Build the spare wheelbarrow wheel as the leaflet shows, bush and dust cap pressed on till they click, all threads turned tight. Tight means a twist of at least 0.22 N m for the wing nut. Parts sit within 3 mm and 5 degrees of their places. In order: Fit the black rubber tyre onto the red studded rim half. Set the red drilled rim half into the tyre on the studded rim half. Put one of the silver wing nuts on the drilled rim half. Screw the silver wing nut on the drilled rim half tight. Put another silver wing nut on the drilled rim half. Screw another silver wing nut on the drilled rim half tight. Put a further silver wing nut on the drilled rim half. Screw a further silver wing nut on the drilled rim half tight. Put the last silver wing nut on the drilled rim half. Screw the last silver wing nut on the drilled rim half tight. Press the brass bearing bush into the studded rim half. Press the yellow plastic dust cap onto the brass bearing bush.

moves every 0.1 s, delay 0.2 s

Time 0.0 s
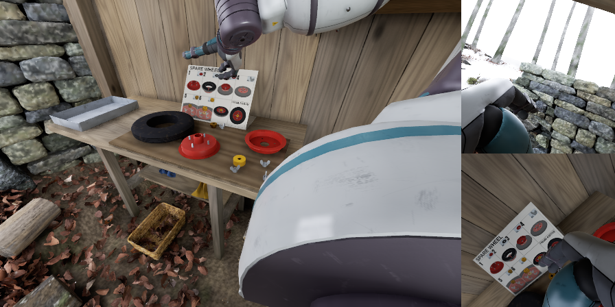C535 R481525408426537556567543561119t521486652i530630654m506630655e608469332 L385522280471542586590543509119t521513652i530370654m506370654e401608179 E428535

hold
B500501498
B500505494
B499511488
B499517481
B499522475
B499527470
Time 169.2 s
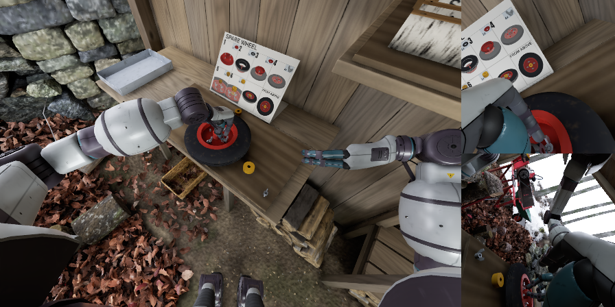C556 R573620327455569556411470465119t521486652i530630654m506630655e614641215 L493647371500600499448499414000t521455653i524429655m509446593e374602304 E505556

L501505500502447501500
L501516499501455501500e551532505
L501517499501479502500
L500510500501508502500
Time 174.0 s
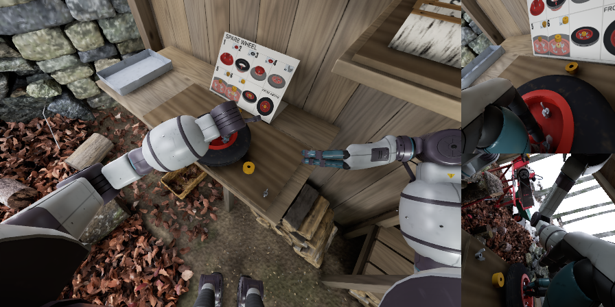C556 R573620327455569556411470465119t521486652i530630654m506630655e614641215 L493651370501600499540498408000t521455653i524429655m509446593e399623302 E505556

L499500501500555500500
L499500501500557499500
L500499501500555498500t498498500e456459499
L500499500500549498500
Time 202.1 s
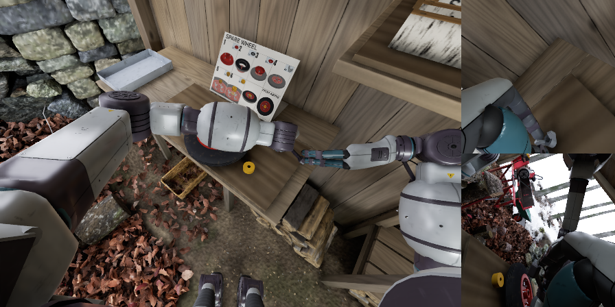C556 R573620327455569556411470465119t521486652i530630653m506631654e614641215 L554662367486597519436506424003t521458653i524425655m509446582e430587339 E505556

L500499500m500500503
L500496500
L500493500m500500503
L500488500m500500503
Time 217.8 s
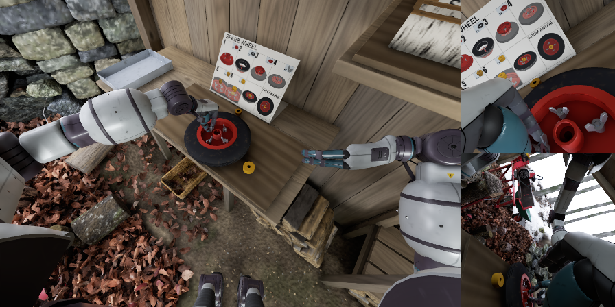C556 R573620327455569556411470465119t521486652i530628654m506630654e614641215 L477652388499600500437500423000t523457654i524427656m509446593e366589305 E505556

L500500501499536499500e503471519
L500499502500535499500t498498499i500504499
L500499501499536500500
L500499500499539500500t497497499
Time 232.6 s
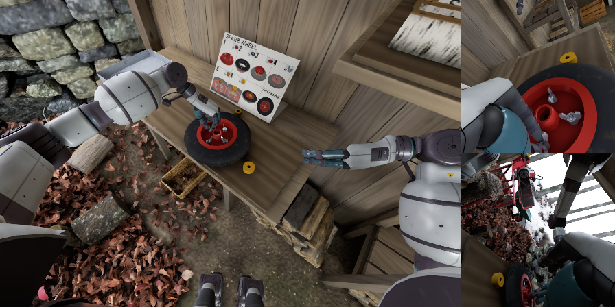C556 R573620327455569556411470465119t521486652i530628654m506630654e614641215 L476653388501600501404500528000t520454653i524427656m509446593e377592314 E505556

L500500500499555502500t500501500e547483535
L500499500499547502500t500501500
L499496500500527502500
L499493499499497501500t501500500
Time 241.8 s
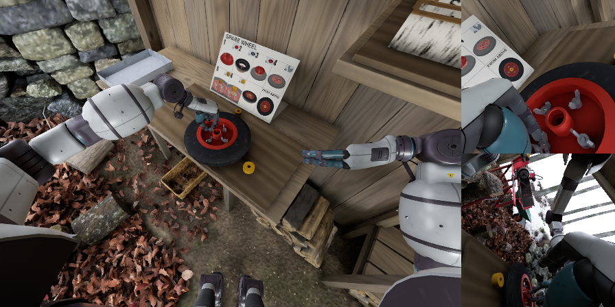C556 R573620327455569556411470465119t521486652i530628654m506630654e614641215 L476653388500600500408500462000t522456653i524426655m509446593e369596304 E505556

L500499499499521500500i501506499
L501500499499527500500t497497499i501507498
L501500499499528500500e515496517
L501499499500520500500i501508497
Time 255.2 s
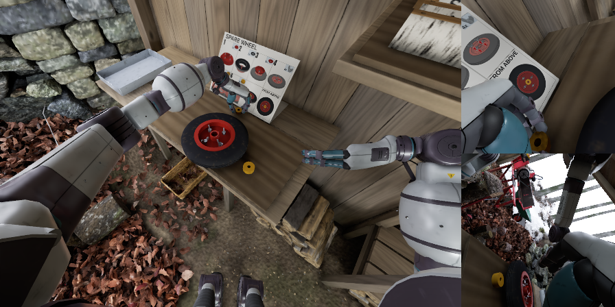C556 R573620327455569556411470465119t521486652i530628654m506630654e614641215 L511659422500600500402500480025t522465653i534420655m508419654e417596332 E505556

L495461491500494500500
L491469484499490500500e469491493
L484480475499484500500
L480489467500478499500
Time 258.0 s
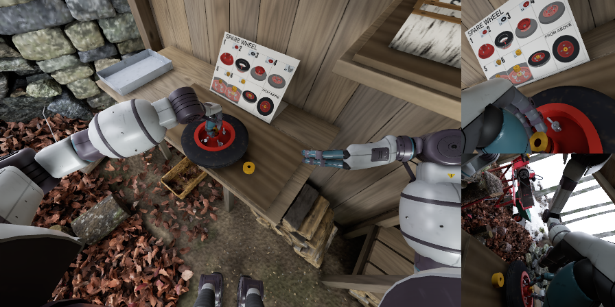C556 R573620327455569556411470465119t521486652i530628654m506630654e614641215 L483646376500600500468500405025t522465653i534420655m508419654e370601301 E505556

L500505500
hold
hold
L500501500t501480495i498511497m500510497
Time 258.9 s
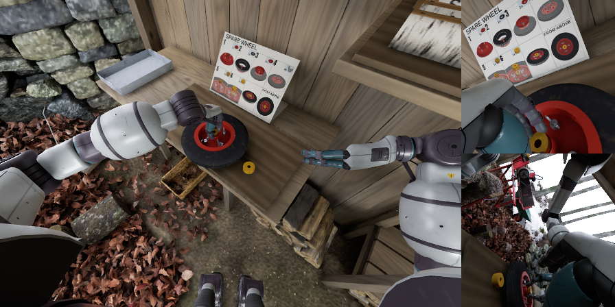C556 R573620327455569556411470465119t521486652i530628654m506630654e614641215 L483648377500600500468500405028t521468653i534420655m508420653e370602300 E505556

L500489500t500502500i500497500m500497500
L500491500t500504500i500494499m500495500
L500496500t500503500m500496500
Li500498500
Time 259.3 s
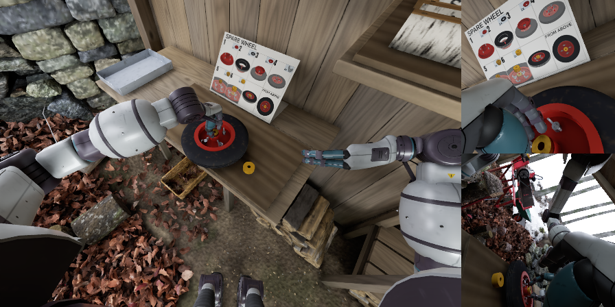C556 R573620327455569556411470465119t521486652i530628654m506630654e614641215 L483645377500600500468500405031t521468653i534417655m508417654e370601301 E505556

hold
Lm501500500
Lt500499500
Lt500496500i500504500m500504500
Li500505500
Li500505500m500504500
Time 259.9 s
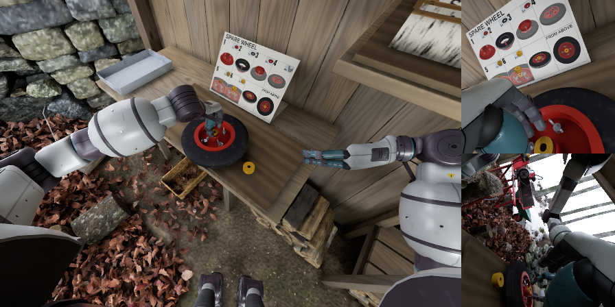C556 R573620327455569556411470465119t521486652i530628654m506630654e614641215 L483644377500600500468500405038t521471653i534413655m509413654e370601301 E505556

Lt500497500i500505500m500504500
Li500505500m500504500
Lt500497500i500505500m500504500
Lt500497500i500505500m500504500
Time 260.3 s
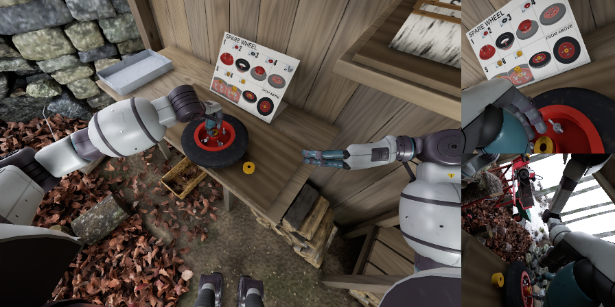C556 R573620327455569556411470465119t521486652i530628654m506630654e614641215 L483644377500600500468500405028t521467653i534419655m509418654e370601301 E505556

Lt500497500i500505500m500504500
Lt500497500i499505500m500504500
Lt500497501i499505500m500504501
Lt500497501i500505500m500504501
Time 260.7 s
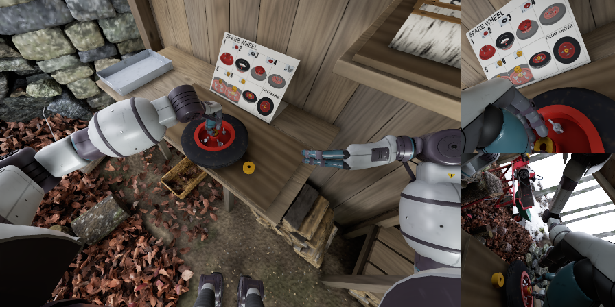C556 R573620327455569556411470465119t521486652i530628654m506630654e614641215 L483644377500600500468500405018t522463653i534426655m509424654e370601301 E505556

Lt500496500i500506500m500505500
Lt500494500i500506500m500506500
Lt500494500m500506500
Lt500494500m500505500
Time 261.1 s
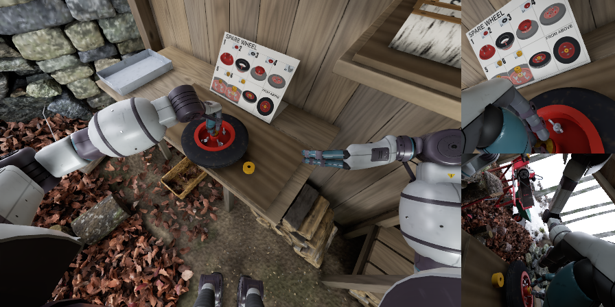C556 R573620327455569556411470465119t521486652i530628654m506630654e614641215 L483644377500600500468500405009t522460654i534432655m509428655e370601301 E505556

Lt500494500
L500501500t500494500
L500503500t500493497i499503498m500504498
L500507500t501490496i499504498m500505497
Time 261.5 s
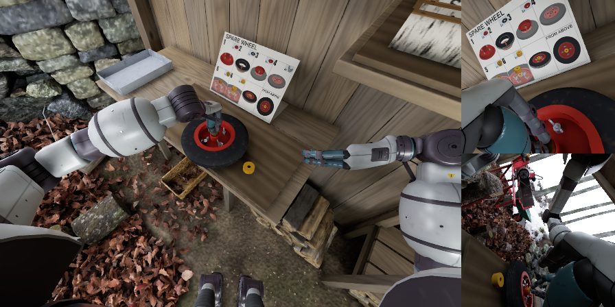C556 R573620327455569556411470465119t521486652i530628654m506630654e614641215 L483644377500600500468500405000t522452654i534436655m509435655e370601301 E505556

L500509500t501488496i499506498m499506497
L500513500t502483494i498508497m499507496
L500517500t503473489i497512495m499511494
L499521501
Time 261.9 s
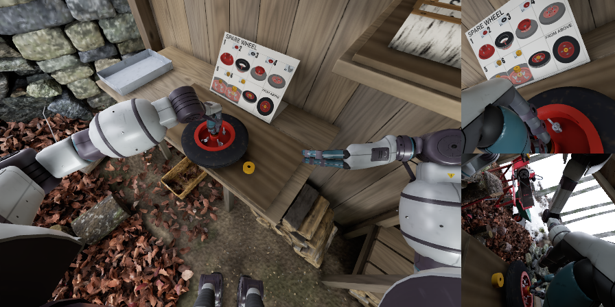C556 R573620327455569556411470465119t521486652i530628654m506630654e614641215 L483646377500600500468500405000t522449653i533437654m509437653e371601301 E505556

L499524502t504475489
L500526502t503479492i497509496m497508496e501506496
L500527502500499501500t503480492m497508496
L500528502t503478490i497510495m498509495
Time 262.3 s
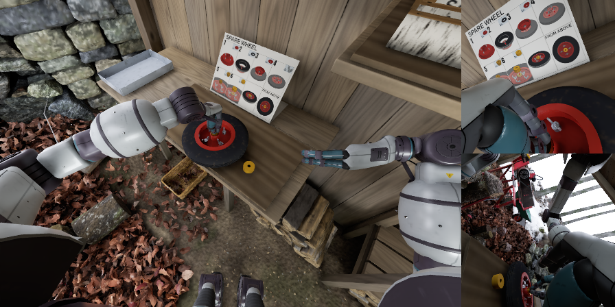C556 R573620328455569556411470465119t521486652i530628654m506630654e614641217 L483646378501600500467500405000t521447652i534438654m511438653e371602302 E505556

Lt504475489i497511495m499510494
hold
hold
L498525503
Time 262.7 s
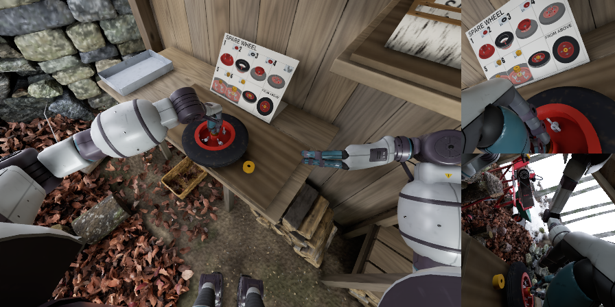C556 R573620328455569556411470465119t521486652i530628654m506630654e614641217 L483646379501600500468501405000t520447652i532438654m508439653e371601303 E505556

L498522503
L498516503
L498509503
L499502502
L499496502i498512495
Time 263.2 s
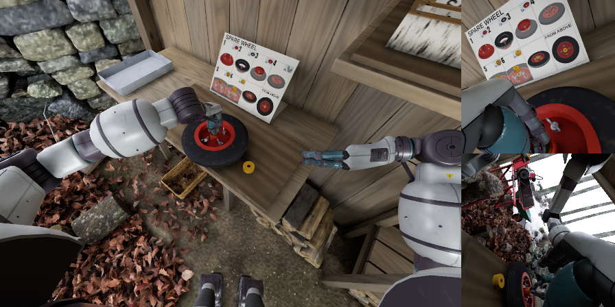C556 R573620327455569556411470465119t521486652i530628654m506630654e614641216 L483646378501600500468500405000t520447652i532437654m507439652e371601302 E505556

L499493502m500510495
L499492500
L500497499
hold
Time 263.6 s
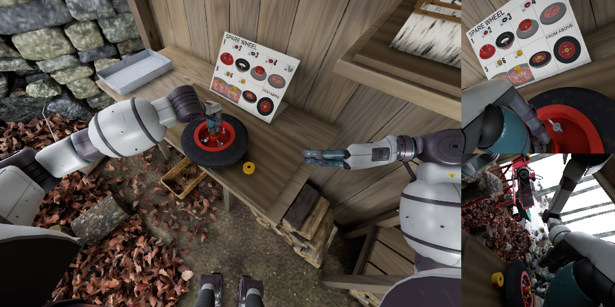C557 R573619327455569556411470465119t521486652i530628654m506630654e615641215 L483644377500600500468500405000t521446652i533438654m508439653e371601301 E505556

hold
hold
L500502499
Lt503482493i498509496m500507496
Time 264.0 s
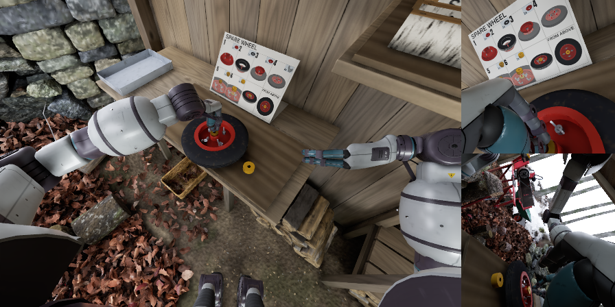C556 R573619327455569556411470465119t521486652i530628654m506630654e614641215 L483643377500600501468500405000t521446652i533438654m508438653e371600302 E505556

L500503498t502490496i499505498m500503498
Lt502497498i500501499m499500500
Lt501501499i500499500m499498501
hold
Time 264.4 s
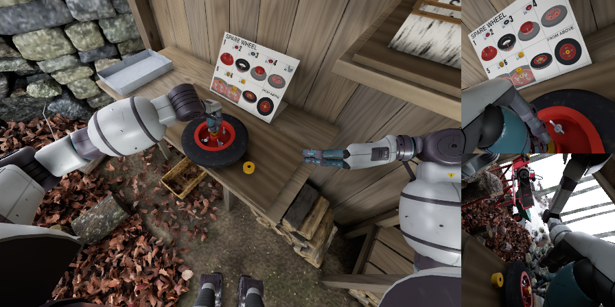C556 R573619327455569556411470465119t521486652i530628654m506630654e614641215 L483643377500600500468500405000t522447652i534437654m509438653e371600302 E505556

Lt501500500
Lt501500500
L500498499t501508502i501492502m500491502
L500494499t500524503i502477503m501475503
L500490500t500535501i502466501m501465501
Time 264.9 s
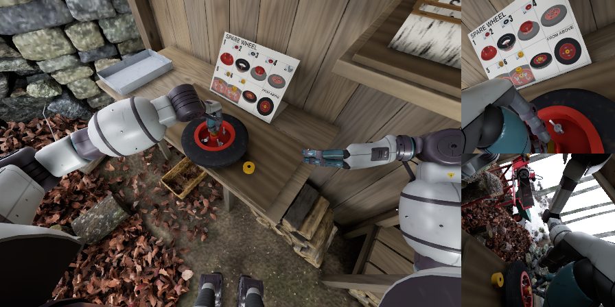C556 R573620327455569556411470465119t521486652i530628654m506630654e614641215 L483643377500600500468500405000t522450652i534436654m508436654e371601301 E505556

L500489499t500529500i500471499m500471499
L504493496499503500500t500517499i498483498m500484498
L510499490499506500500m500495499e500497503
L519503481500512500500t499501499e501499503
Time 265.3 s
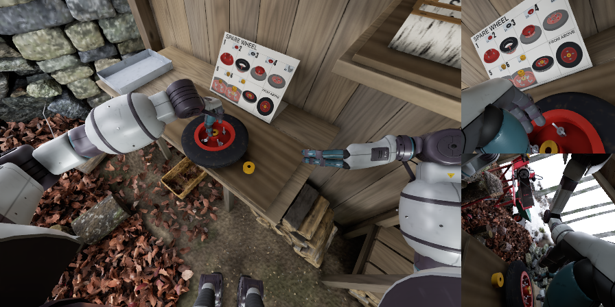C556 R573620327455569556411470465119t521486652i530628654m506630654e614641215 L483639377500600500468500405063t522484654i535401656m509399655e370599302 E505556

L527503473500517500500t499500500e503501503
L534503467500521500500e507503504
L537503465500522500500e509503506
L538504463499523500500
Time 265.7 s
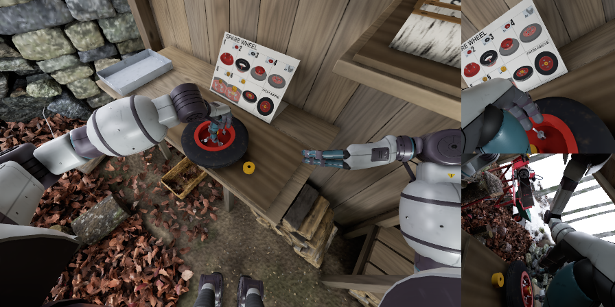C556 R573620327455569556411470465119t521486652i530628654m506630654e615641215 L492639368500600500450500413070t521487653i534397655m509397655e371599303 E505556

L537505463499523500500
L536506465499523500500
L533510467499521500500
L528517473499518499500
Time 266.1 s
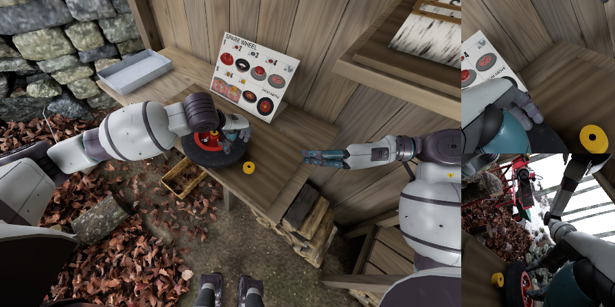C556 R573620327455569556411470465119t521486652i530628654m506630654e614641215 L507641353499600501425500434070t521487653i534397655m509397655e376601307 E505556

L521524479499513499500
L513527487500508499500
L507527493500504500500
L503522497500502500500
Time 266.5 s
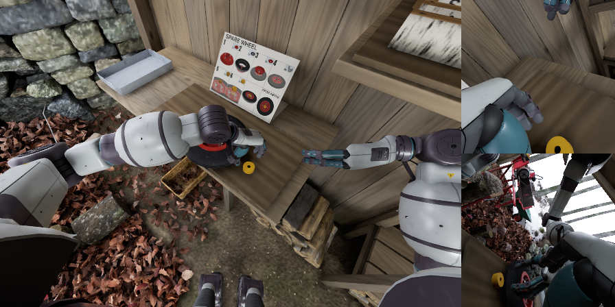C556 R573620327455569556411470465119t521486652i530628654m506630654e614641215 L517648342500600500412500453070t521487653i534397655m509397655e382604309 E505556

L501515498
L500506500
hold
hold
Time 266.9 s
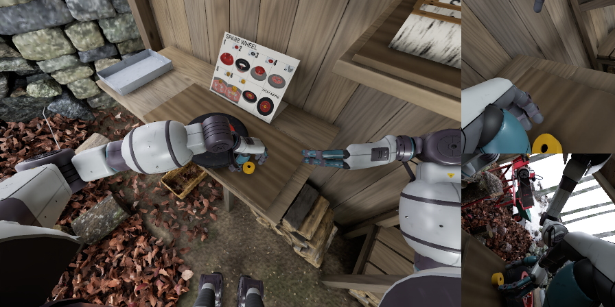C556 R573620327455569556411470465119t521486652i530628654m506630654e614641215 L519656341500600500411500455070t521487653i534397655m509397655e383608307 E505556

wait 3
L500500501
L500499501
L500499501
hold
hold
L500503500t500498500i500502500m500503500
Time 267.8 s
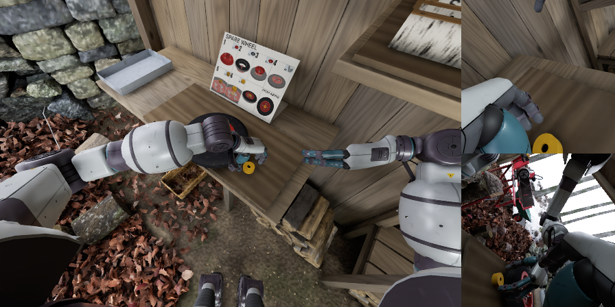C556 R573620327455569556411470465119t521486652i530628654m506630654e614641215 L519656341500600500411500455070t521487653i534397655m509397655e383608307 E505556

L500507500t500495500i500505500m500505500
L500511499m500505500e500501499
L500512499t500496500i500504500m500504500
L500510500t500494499i500503499m500504499
L500508499t500500499i500501500m500501500
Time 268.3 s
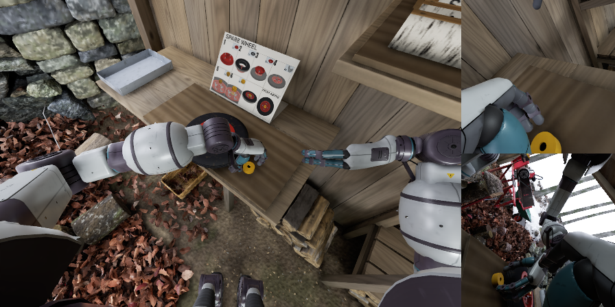C556 R573620327455569556411470465119t521486652i530628654m506630654e614641215 L519658341500600500411500455062t521483653i534401655m509401655e383609306 E505556

L500504500t500501500
Lt500501500
hold
hold
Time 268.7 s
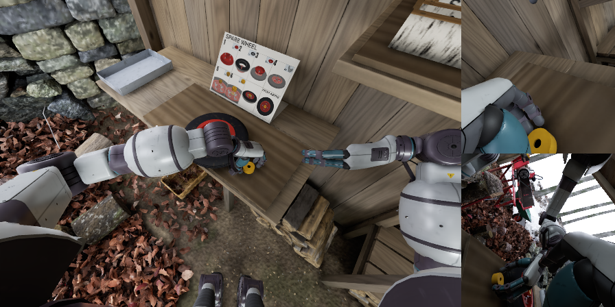C556 R573620327455569556411470465119t521486652i530628654m506630654e614641215 L519662341500600500411500455057t521481653i534403655m509404655e383609305 E505556

Lt500497501i500504500m500504500
Lt500495501i500505500m500505500
Lt500495500i500506500m500505500
Lt500495500i500506500m500505500
Lt500495500i500506500m500505500
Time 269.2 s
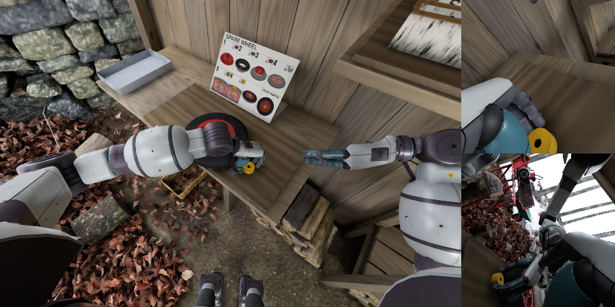C556 R573620327455569556411470465119t521486652i530628654m506630654e614641215 L519662341500600500411500455050t521477654i534407655m509408655e383609305 E505556

Lt500496500i500506500m500505500
Lt500499500i500502500m500501500
Lt501484497i499508498m500507498
Lt503467491i498515496m500514495
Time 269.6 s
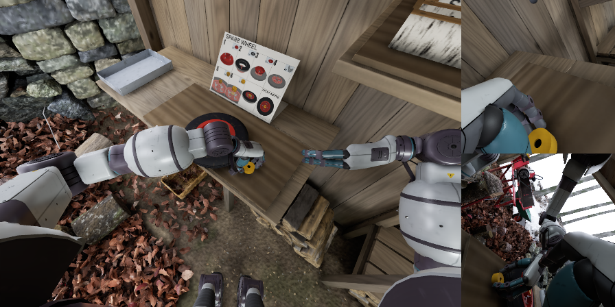C556 R573620327455569556411470465119t521486652i530628654m506630654e614641215 L519662341500600500411500455042t521475654i534413655m509412655e383609305 E505556

Lt504457485i497521494m499520492
L500499500
L500496500t504458485i497523493m499521492
L500489500
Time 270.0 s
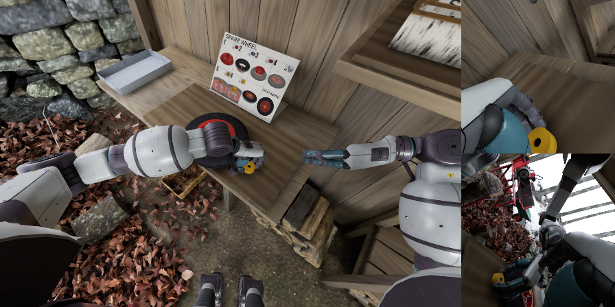C556 R573620327455569556411470465119t521486652i530628654m506630654e614641215 L519662341500600500411500455038t521471653i534413655m508413654e383609305 E505556

L501480499
L500470499
L500462500
L496459504499498500500
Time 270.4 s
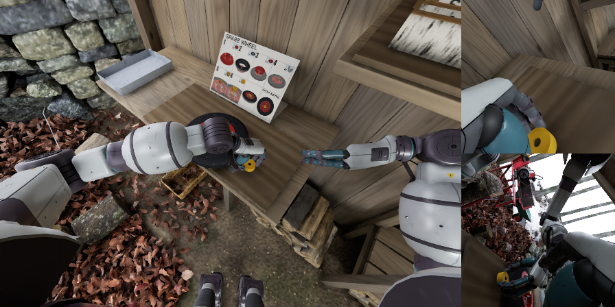C556 R573620327455569556411470465119t521486652i530628654m506630654e614641215 L519656341500600500411500455038t521471653i534413655m508413654e383608306 E505556

L492462509499495500500
L483470517500491500500
L475481525500486500500e485486498
L468490531500483500500
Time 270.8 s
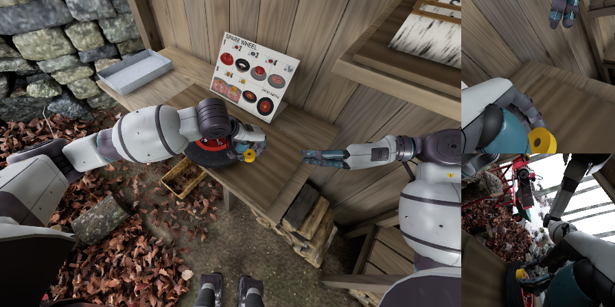C556 R573620327455569556411470465119t521486652i530628654m506630654e614641215 L516640343500600500413500451038t521471653i534413655m508413654e382602310 E505556

L464497535500481500500
L462502537500479500500
L462502537500479500500
L464502536500480500500
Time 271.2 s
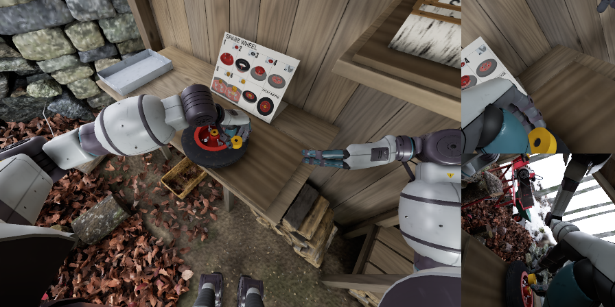C556 R573620327455569556411470465119t521486652i530628654m506630654e614641215 L503636357500600500428500431038t521471653i534413655m508413654e375598308 E505556

L465505535501480501500
L470509530501483501500e493498495
L477512524501487500500
L485513515500492500500
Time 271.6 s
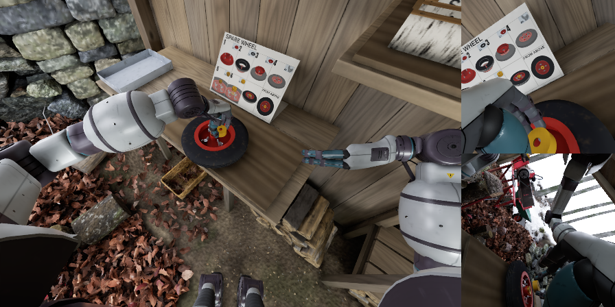C556 R573620327455569556411470465119t521486652i530628654m506630654e614641215 L488638372500600500451500413038t521471653i534413655m508413654e370597304 E505556

L492511507500496501500
L498506502
L500503500
L500501500501500500500
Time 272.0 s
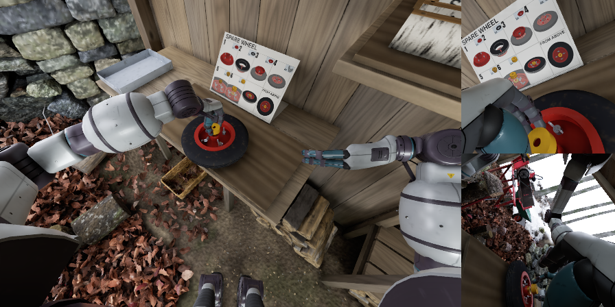C556 R573620327455569556411470465119t521486652i530628654m506630654e614641215 L483642377500600499460499408038t521471653i534413655m508413654e369597302 E505556

hold
hold
L500500500
L500501500
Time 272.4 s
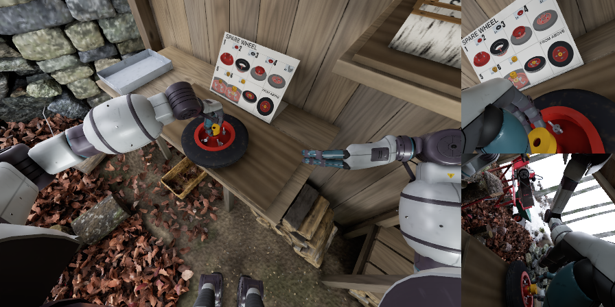C556 R573620327455569556411470465119t521486652i530628654m506630654e614641215 L483643377500600500460500408038t521471653i534413655m508413654e369598302 E505556

L500504499
L499506499
L499507500
L500507500
L501509500
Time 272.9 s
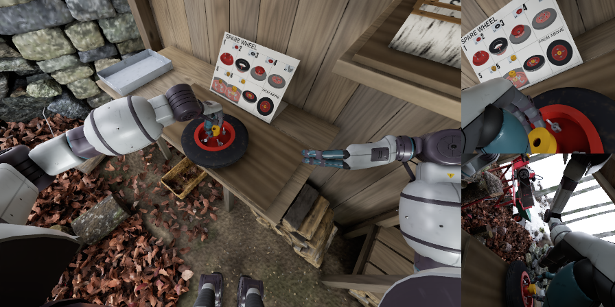C556 R573620327455569556411470465119t521486652i530628654m506630654e614641215 L483645377500600500460500408038t521471653i534413655m508413654e368598301 E505556

L500510500
L500510500
L500509500
L500510500
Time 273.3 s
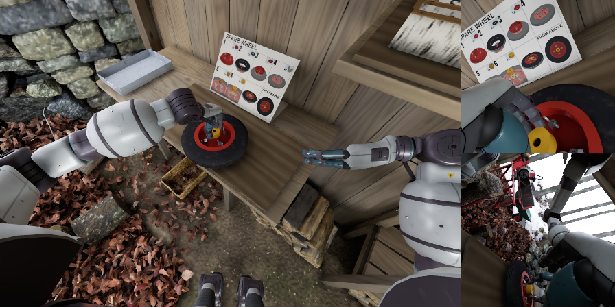C556 R573620327455569556411470465119t521486652i530628654m506630654e614641215 L483648377500600500460500408038t521471653i534413655m508413654e369600300 E505556

L500513500
L500516500
L500518500
L500519499
